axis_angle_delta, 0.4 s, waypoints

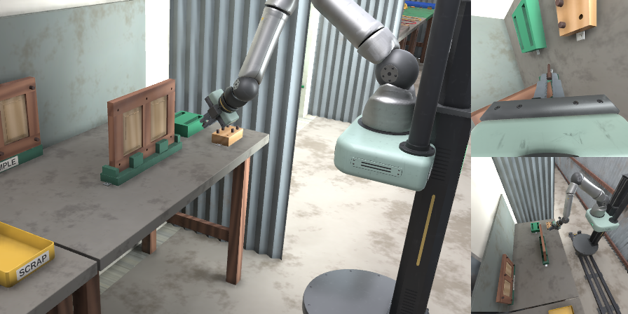R 607 51 104, 70 -20 -69, -68 9 -72, 10. Base. Camera -182 1504 690, 39 -83 -39, -89 -44 6

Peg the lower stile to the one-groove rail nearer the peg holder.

position: 0.8 2.4 -2.1; rotation: -0.76 -0.05 0.65 38.8; gripper: 0.0
base: 0.0 0.0 0.0
